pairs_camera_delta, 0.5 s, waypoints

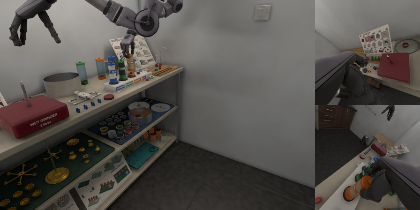R -188 -335 1309, 3 91 42, -46 39 -80, 35, tips 15 22 124, 23 71 125, 5 72 125, -12 43 55, -28 40 51. L -404 -220 659, 3 90 42, 98 -10 15, 96, tips 15 12 123, 26 -105 124, 5 -106 125, -16 -106 122, -40 -102 103. Base. Camera 1252, -3 -91 -42

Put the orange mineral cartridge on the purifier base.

R: position x=-1 y=+8 z=+3 rotation rx=+0.1 ry=+0.0 rz=-0.1 grip=-15 thumb thumb_x=+2 thumb_y=+17 thumb_z=-4 index index_x=-1 index_y=-8 index_z=-1 middle middle_x=+0 middle_y=-9 middle_z=-3 ring ring_x=+0 ring_y=+0 ring_z=+0 little little_x=+0 little_y=+0 little_z=+0 | L: position x=+0 y=+0 z=+0 | base forward=+0 left=+0 turn_left=+0.0
